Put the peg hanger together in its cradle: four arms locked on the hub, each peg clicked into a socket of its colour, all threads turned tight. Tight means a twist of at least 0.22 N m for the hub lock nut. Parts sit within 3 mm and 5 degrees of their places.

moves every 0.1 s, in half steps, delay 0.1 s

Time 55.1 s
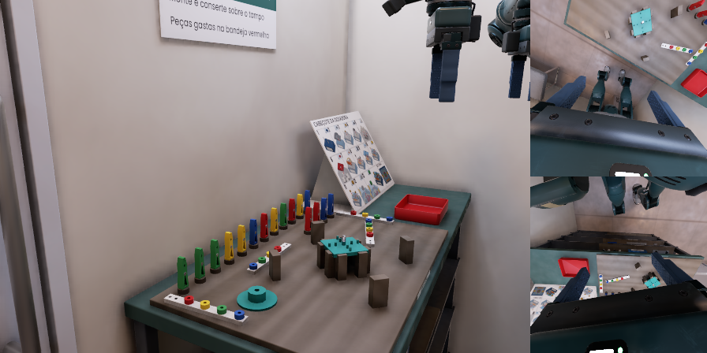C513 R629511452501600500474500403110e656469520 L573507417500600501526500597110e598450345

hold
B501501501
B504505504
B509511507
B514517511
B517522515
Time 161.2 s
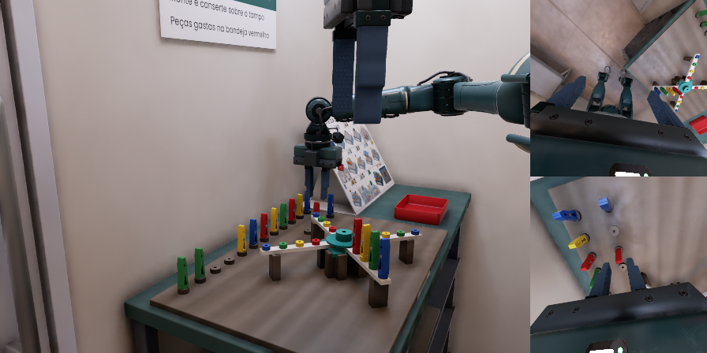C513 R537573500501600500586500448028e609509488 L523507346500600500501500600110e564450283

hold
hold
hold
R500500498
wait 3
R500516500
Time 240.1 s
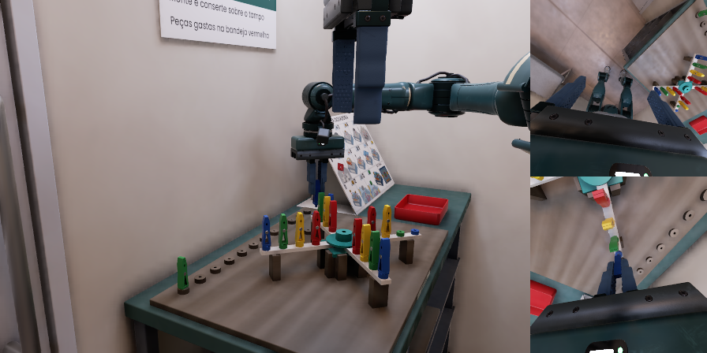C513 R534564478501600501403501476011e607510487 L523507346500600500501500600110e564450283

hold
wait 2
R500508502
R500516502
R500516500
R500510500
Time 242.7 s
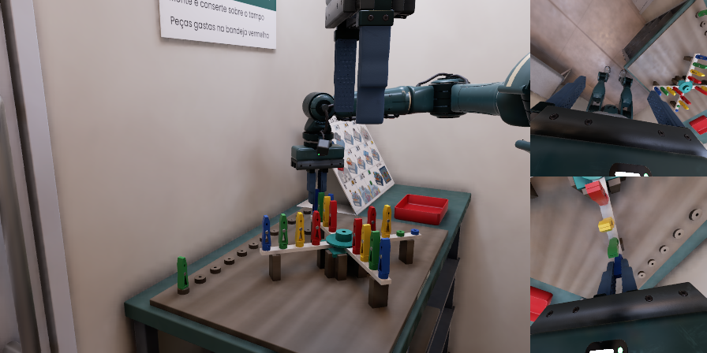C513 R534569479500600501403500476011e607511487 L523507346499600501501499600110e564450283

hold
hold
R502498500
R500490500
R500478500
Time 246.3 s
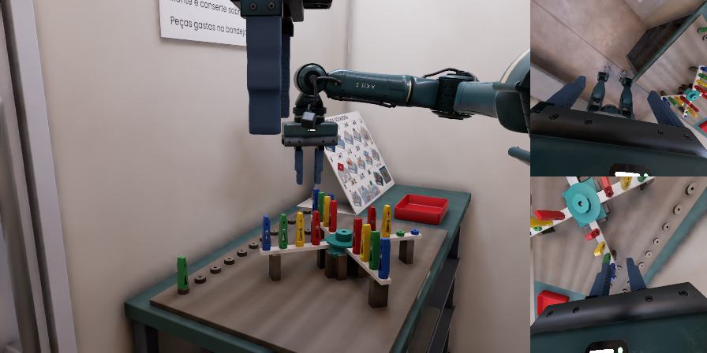C513 R529555469501600500400501492028e602509465 L504507332500600501510499599110e539450265

R542526608500538500500
R542524608500538500500
R542524608502536500500
R542526608502536500500
R542528606502536500500
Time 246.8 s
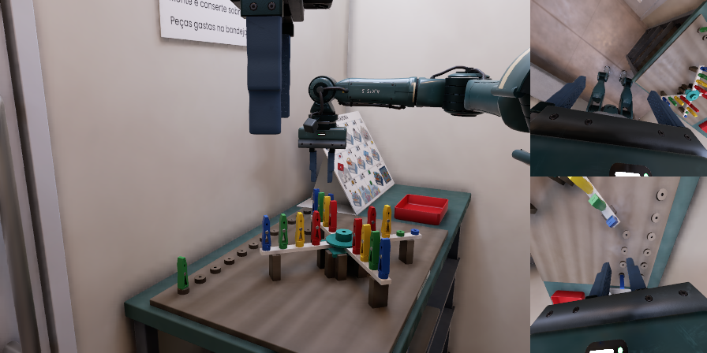C513 R540561498501600500404501526028e606508465 L504507332500600501510499599110e539450265

R537534595502534500500
R531542578500528500500
R517540546500516500500
R504530517
R498516502
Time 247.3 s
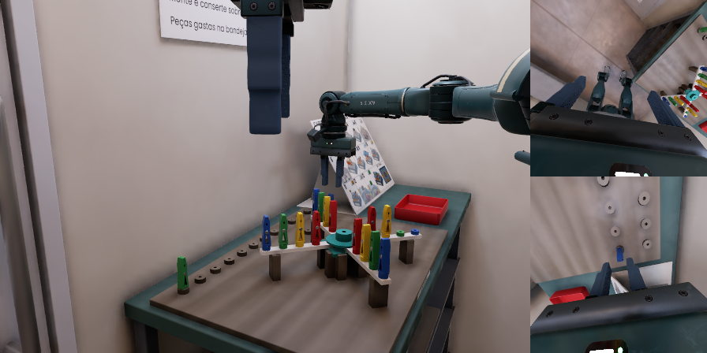C513 R549570520500600499414501552028e599512465 L504507332500600501510500599110e539450265

hold
hold
hold
R500514500502502500500
R498528500502504500500
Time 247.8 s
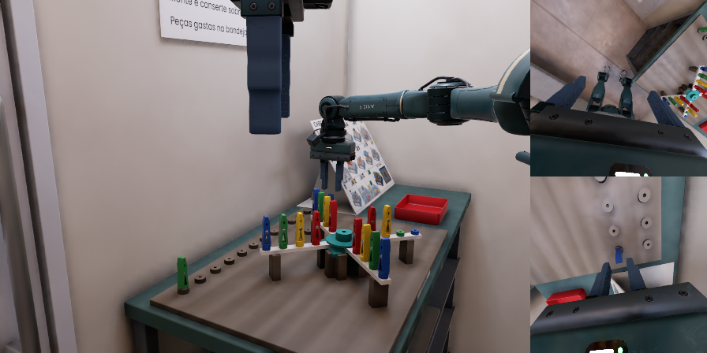C513 R549572520500600500414500552028e598512465 L504507332500600501510500599110e539450265

R498540502
R498546500
R500538500
R500524500
hold
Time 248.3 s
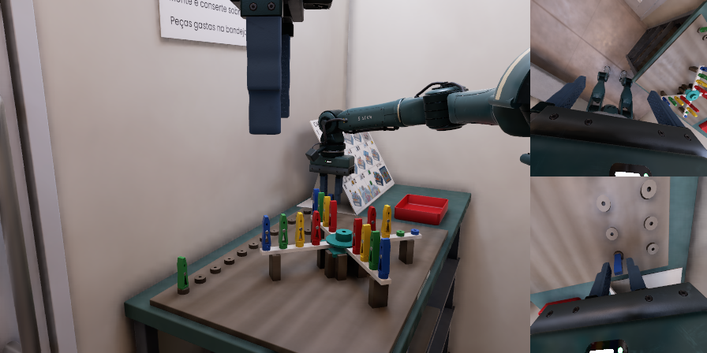C513 R549582521500600500415500553028e597515465 L504507332500600500510500599110e539450265

hold
R500500500500500500472
hold
hold
hold
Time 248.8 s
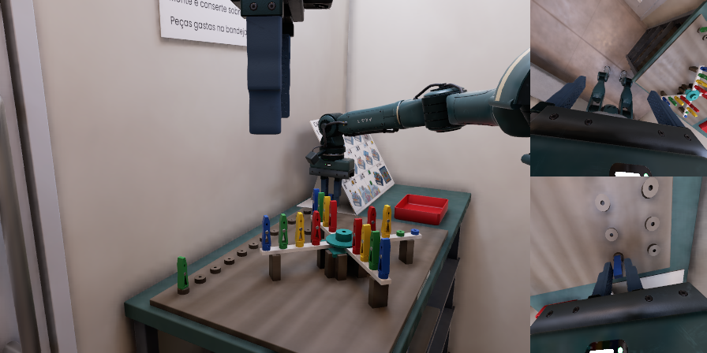C513 R549583521500600500415500553017e596515465 L504507332500600501510500599110e539450265

hold
hold
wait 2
R500482498
R503468492500502500500
R516466466500512500500
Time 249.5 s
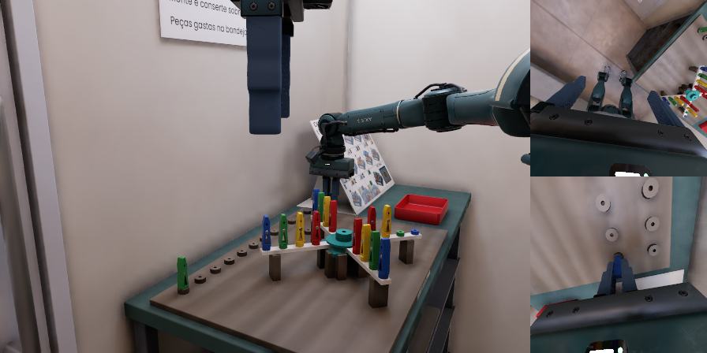C513 R549582520500600500415500553011e597515465 L504507332500600500510500599110e539450265

R527472437500520500500
R538474416498526500500
R543474402498530500500e592446484
R548474397498532500500e589452478
R548474395498532500500
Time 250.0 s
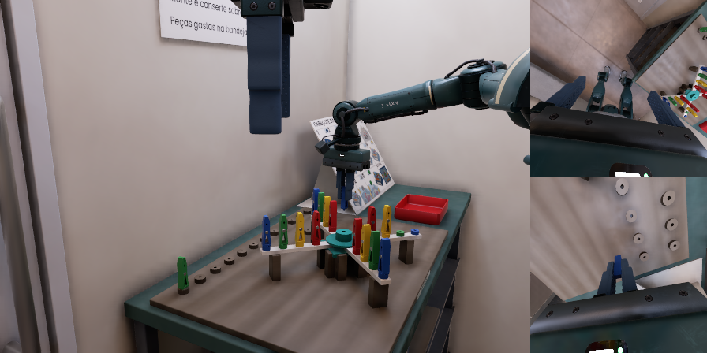C513 R557574503501600501427500568011e617502463 L504507332500600500510500599110e539450265

R548474395498532500500
R546474395498534500500
R546474395498534500500
R546474395498532500500e559466459
R546472397498532500500e557472456
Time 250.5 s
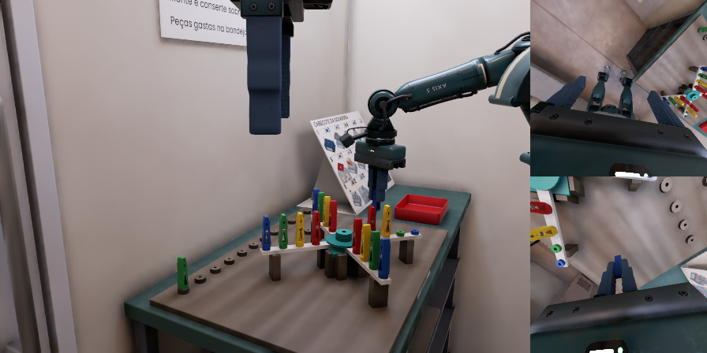C513 R569567474501600501451499587011e637489454 L504507332500600500510500599110e539450265

R544472398498532500500e549474455
R538484416498526500500e541478460
R527498441498518498500
R514510465498512498500
R506516487
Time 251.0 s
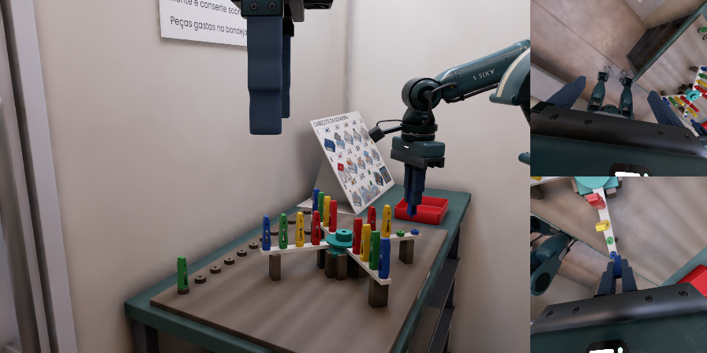C513 R580562450501600501474500597011e649483444 L504507332500600500510500599110e539450265

R502512498
hold
hold
hold
hold
R500508500
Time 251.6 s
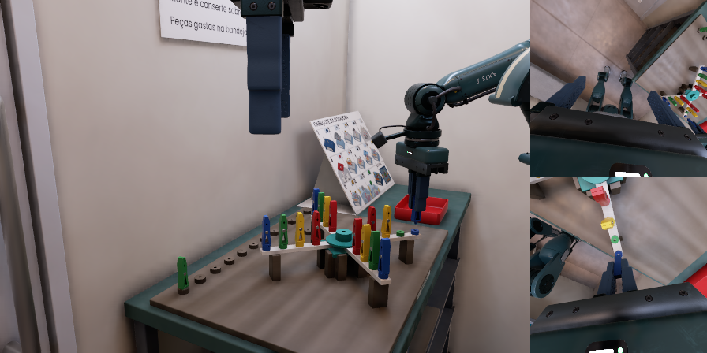C513 R581564449502600500476500597011e649482444 L504507332500600501510500599110e539450265

R500516500
R500516500502500502500
R500510500
R500506500500500500500
R500506500
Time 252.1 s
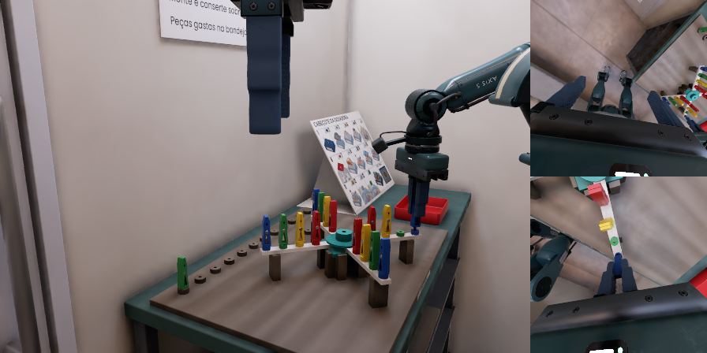C513 R581567449501600501477499597011e649483444 L504507332500600501510500599110e539450265

R500508500
R500510500
R500514500
R500516500
hold
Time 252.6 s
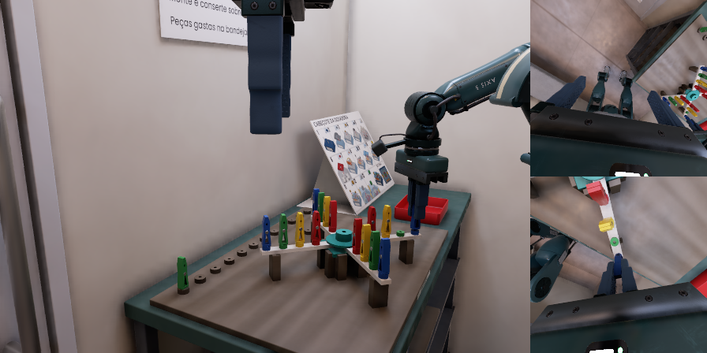C513 R581568448501600501477499597011e648483445 L504507332500600501510499599110e539450265

hold
R500516500
R500522500
R500522500
R500524500
hold
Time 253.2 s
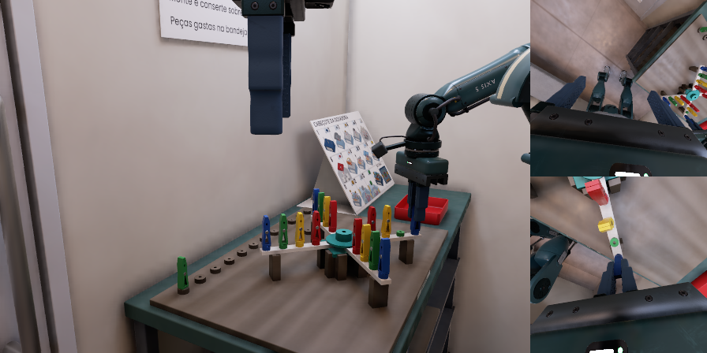C513 R581569448501600501477499597011e647483446 L504507331500600501510499599110e539450265

hold
R500512500
R500504500498500500517
R500500500
hold
hold
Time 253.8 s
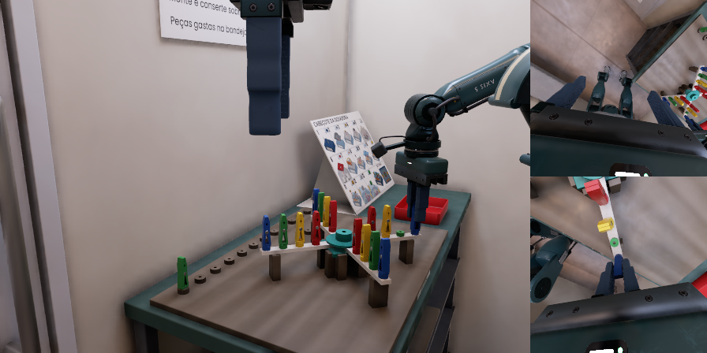C513 R581569449501600500477500597020e648483445 L504507332500600500510500599110e539450265

R500496500
R500482500
R498460500e513500489
R492428499500498500500e516500486
R477410493500494500500e504498496
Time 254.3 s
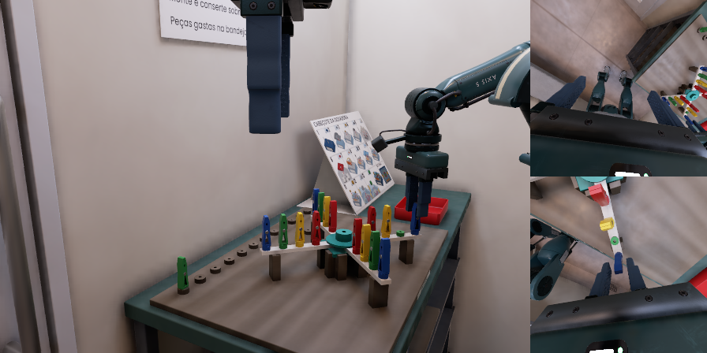C513 R581565449501600500477500597028e649482444 L504507332500600501510500599110e539450265

R438434483500488500500e457512537
R398470474500480500500
R381498470500476500500
R377510468500476500500
R377514468500476500500
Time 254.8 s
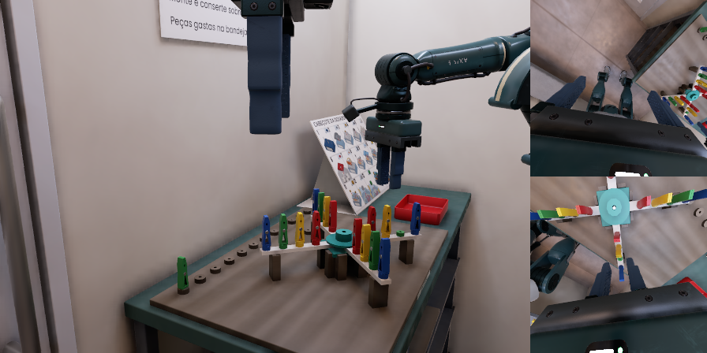C513 R561551444501600501463499593028e634488456 L504507332500600500510500599110e539450265

R377514468500476500500
R377514466500476500500
R377514466500476502500
R377512466500476502500e362580474
R377512466500474502500e371546463
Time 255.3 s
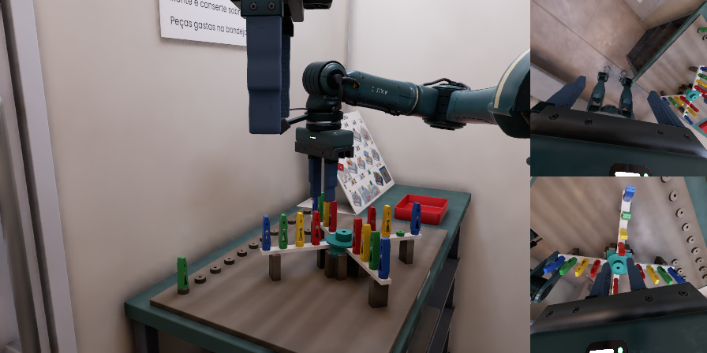C513 R528555436501600501443500582028e593517464 L504507332500600500510500599110e539450265

R375512465500474502500e382516458
R375512467502476502500e391498453
R377510470502476502500
R377512468500474502500
R377516468500474502500
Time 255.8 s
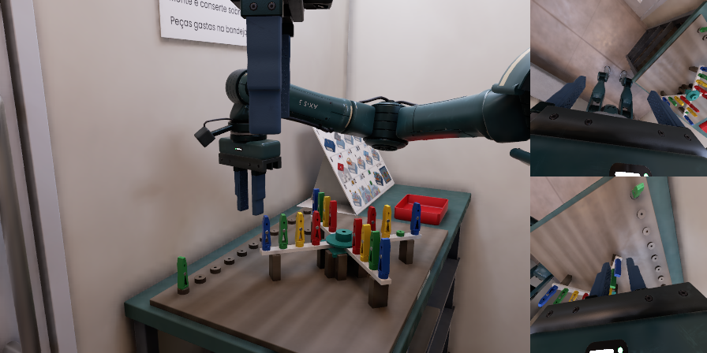C513 R494558427501600501426500567028e560523451 L504507332500600500510500599110e539450265

R383522470502476502500
R410544480502482502500
R443562487502488504500
R472556497
R490538503
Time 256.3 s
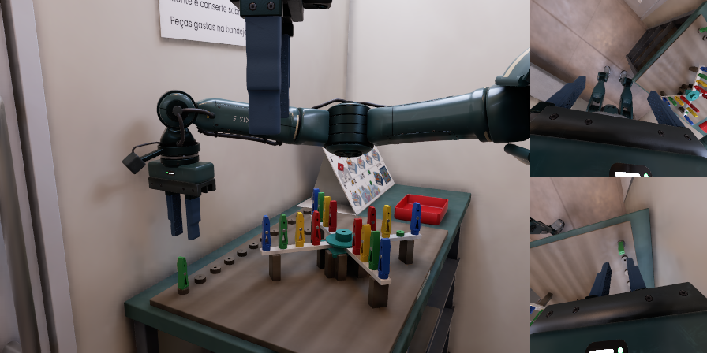C513 R468568420502600500415501553028e540522431 L504507332500600500510500599110e539450265

R498518504
hold
hold
hold
hold
R500514500
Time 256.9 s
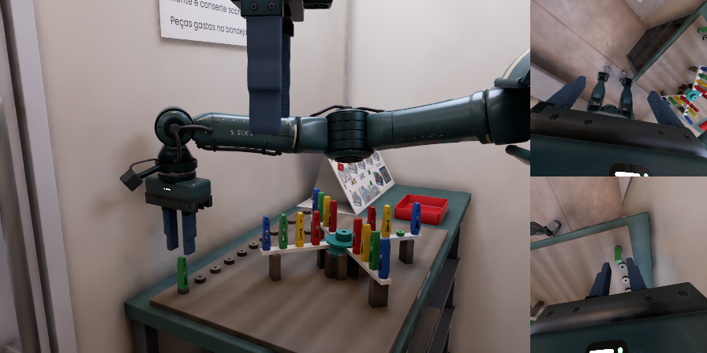C513 R466573420500600501415500552028e540524431 L504507332500600500510500599110e539450265

R500530500
R500542500
R500546500
R500536500
R500524498
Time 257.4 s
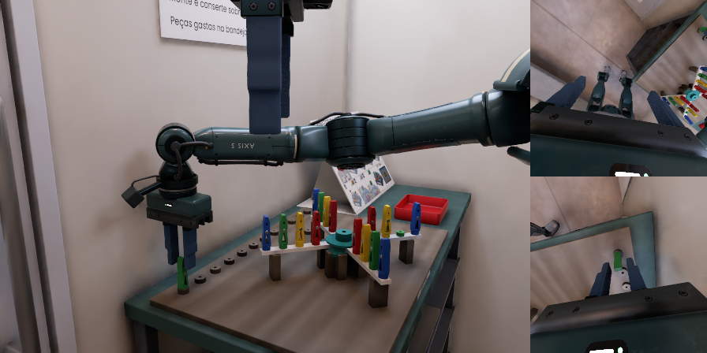C513 R466581420500600501415500552028e540527430 L504507332500600501510500599110e539450265

hold
R500504500
R500500502500500500472
hold
hold
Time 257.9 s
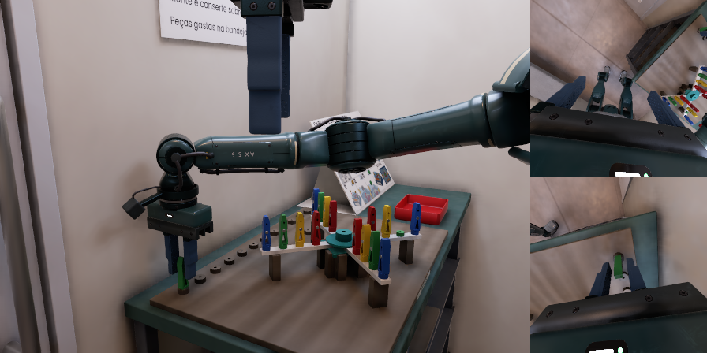C513 R466584420500600501415500552025e540529429 L504507332500600501510500599110e539450265

hold
hold
hold
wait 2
R500482500
R500460500
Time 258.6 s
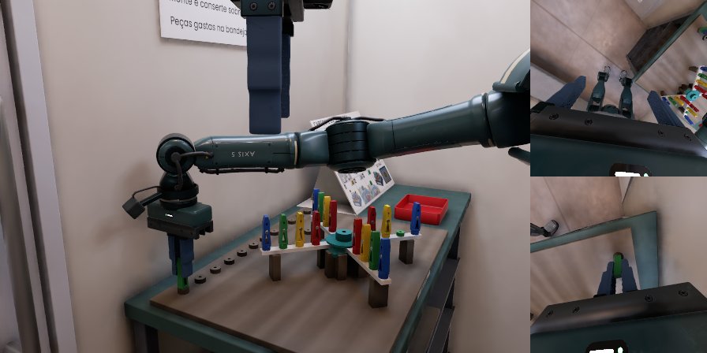C513 R466584420500600501415500552011e540529429 L504507332500600500510500599110e539450265

R500426500
R500400500
R508386503498502498500
R524390505500506498500
R559418515500512500500
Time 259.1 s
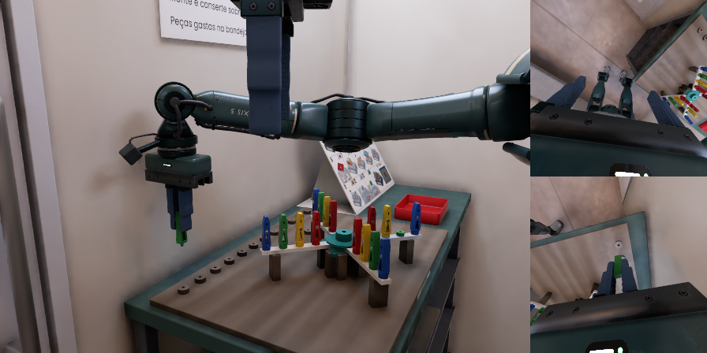C513 R468560421500600500415500553011e539519432 L504507332500600501510500599110e539450265

R594452527500520500500e575482585
R615478533500524500500e596486594
R621492532498524498500e598496580
R619496530498526498500e603498568
R619494530498526498500
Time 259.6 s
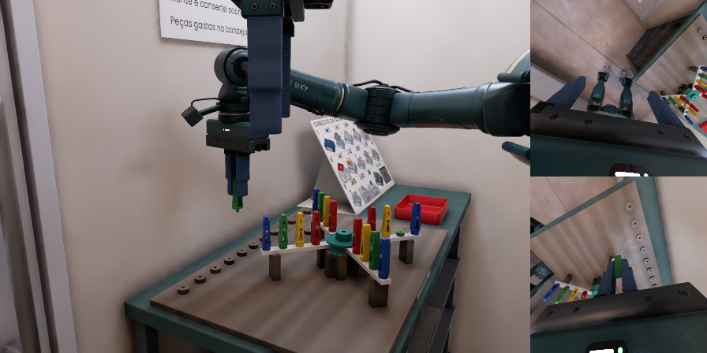C513 R495549428499600501427499568011e559515451 L504507332500600501510499599110e539450265

R621496530498526498500
R619494532500526498500
R619494532500524498500
R619494530498524498500
R621494530498526498500
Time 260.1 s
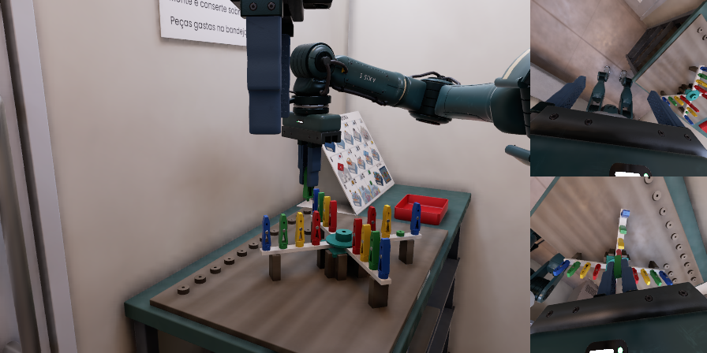C513 R528547436500600502445498584011e590511464 L504507332500600501510499599110e539450265

R619494532498526498500
R619494532500526498500
R617496530500526498500
R613506529498524500500
R601520528498522500500e620478439
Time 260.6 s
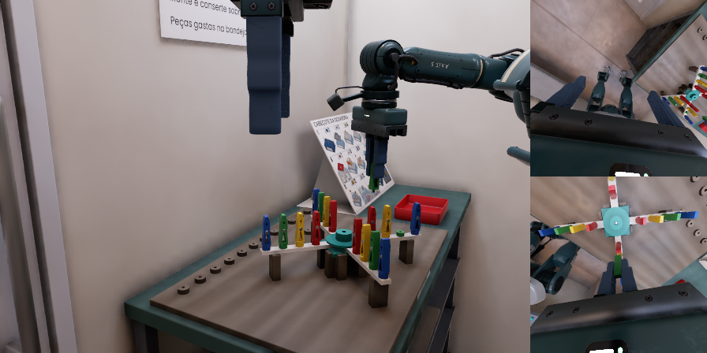C513 R560546444501600501467499595011e628500460 L504507332500600501510499599110e539450265

R568546518500514500500
R531568508500506500500
R510568503500502498500
R502556502
R500538502
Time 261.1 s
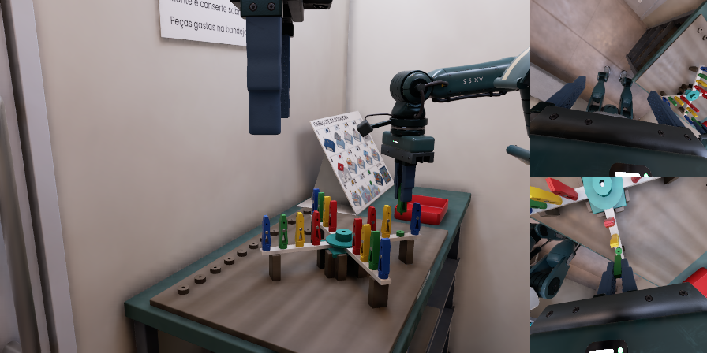C513 R573560447501600500476500597011e646496450 L504507332500600500510500599110e539450265

R500520500
R500508500
hold
R500500500
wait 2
R500508500
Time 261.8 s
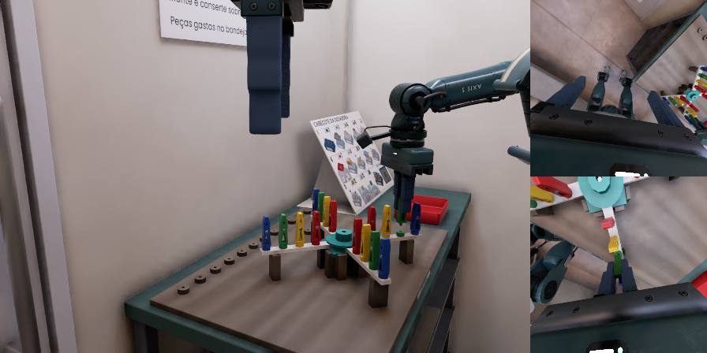C513 R573564447501600500476500597011e645495451 L504507332500600501510500599110e539450265

R500516500
R500514500
R500510500
R500506500
R500506500
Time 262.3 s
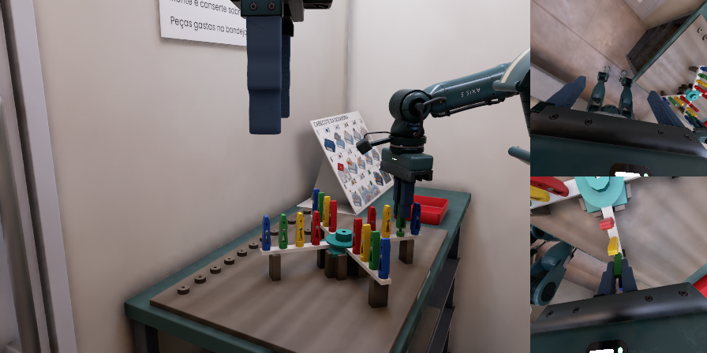C513 R573567447501600500476500597011e644495451 L504507332500600501510500599110e539450265

R500508500
R500512500500502500500e500508502
R500514500
R500518500
R500524500
